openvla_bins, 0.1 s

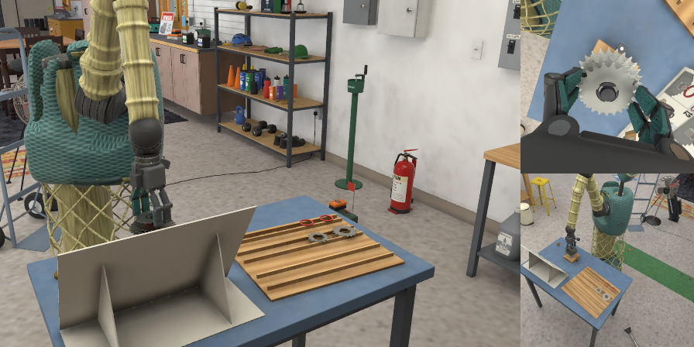R -294 112 1351, -1 94 34, 73 24 -64, 85. Base. Camera 716, 1 -94 -35

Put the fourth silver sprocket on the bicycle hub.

127 128 127 128 128 128 172 128 128 128
